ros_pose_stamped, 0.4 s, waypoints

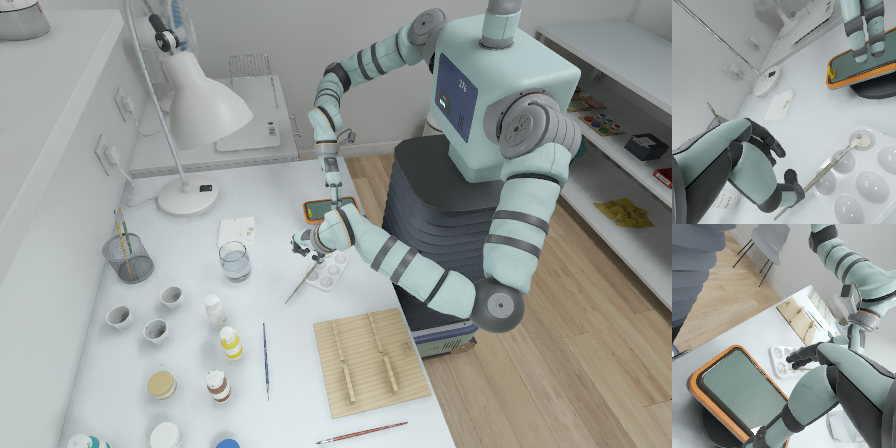R 385 4 95, 7 2 -100, -1 100 2, 81, tips 13 -16 101, 18 94 102, 3 95 103. L 478 182 82, 0 0 -100, -73 68 0, 10, tips 14 -23 90, 14 -55 92, 5 -37 63. Base. Camera 546 694 756, -17 -66 -73, -98 21 4
right_pose: {position: {x: 0.3854, y: 0.0043, z: 0.0947}, orientation: {x: -0.003, y: 0.999, z: 0.008, w: 0.037}}
right_gripper: {position: 0.0806}
right_thumb: {thumb_x: 0.0125, thumb_y: -0.0158, thumb_z: 0.1008}
right_index: {index_x: 0.0177, index_y: 0.0940, index_z: 0.1018}
right_middle: {middle_x: 0.0033, middle_y: 0.0945, middle_z: 0.1029}
left_pose: {position: {x: 0.4777, y: 0.1820, z: 0.0820}, orientation: {x: 0.397, y: -0.918, z: 0.000, w: 0.000}}
left_gripper: {position: 0.0102}
left_thumb: {thumb_x: 0.0144, thumb_y: -0.0232, thumb_z: 0.0903}
left_index: {index_x: 0.0144, index_y: -0.0554, index_z: 0.0918}
left_middle: {middle_x: 0.0052, middle_y: -0.0366, middle_z: 0.0628}
base: {forward: 0.0000, left: 0.0000, turn_left: 0.000}

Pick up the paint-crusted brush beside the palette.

right_pose: {position: {x: 0.3928, y: -0.0573, z: 0.1026}, orientation: {x: -0.003, y: 1.000, z: 0.006, w: 0.030}}
right_thumb: {thumb_x: 0.0126, thumb_y: -0.0158, thumb_z: 0.1008}
right_index: {index_x: 0.0176, index_y: 0.0948, index_z: 0.1018}
right_middle: {middle_x: 0.0033, middle_y: 0.0947, middle_z: 0.1029}
left_pose: {position: {x: 0.4771, y: 0.1813, z: 0.0436}, orientation: {x: 0.397, y: -0.918, z: 0.000, w: 0.000}}
left_gripper: {position: 0.0110}
left_thumb: {thumb_x: 0.0146, thumb_y: -0.0225, thumb_z: 0.0906}
left_index: {index_x: 0.0137, index_y: -0.0559, index_z: 0.0917}
left_middle: {middle_x: 0.0052, middle_y: -0.0367, middle_z: 0.0632}
